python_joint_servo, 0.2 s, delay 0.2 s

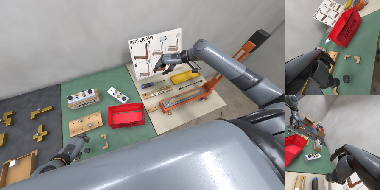R joints 2 65 -7 112 113 -54 -58, 502 -240 236, 16 37 -91, 35 84 40, 24, tips 16 19 123, 26 73 125, 6 44 75, -13 40 67. L joints 54 100 -141 139 -54 -47 107, 239 258 112, 9 19 -98, -89 46 0, 44, tips 17 -17 124, 26 -77 125, 6 -77 125, -13 -40 66. Torso joints 800. Base. Camera 111 -18 718, 48 -14 -87, -28 -96 0
right.servo_j([0.040, 1.129, -0.124, 1.955, 1.969, -0.947, -1.007])
right.gripper.move(0.024)
right.move_thumb(0.016, 0.019, 0.123)
right.move_index(0.026, 0.073, 0.125)
right.move_middle(0.006, 0.044, 0.075)
right.move_ring(-0.013, 0.040, 0.067)
left.servo_j([0.940, 1.744, -2.453, 2.434, -0.943, -0.823, 1.864])
left.gripper.move(0.044)
left.move_thumb(0.017, -0.017, 0.124)
left.move_index(0.026, -0.077, 0.125)
left.move_middle(0.006, -0.077, 0.125)
left.move_ring(-0.013, -0.040, 0.066)
torso.move(0.800)
base.move(0.000, 0.000, 0.000)

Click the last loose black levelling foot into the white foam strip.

right.servo_j([0.035, 1.135, -0.115, 1.962, 1.972, -0.947, -1.004])
right.gripper.move(0.023)
right.move_thumb(0.016, 0.019, 0.124)
right.move_index(0.026, 0.074, 0.125)
left.servo_j([0.755, 1.663, -2.309, 2.311, -1.005, -0.838, 1.942])
left.move_index(0.027, -0.077, 0.125)
torso.move(0.798)
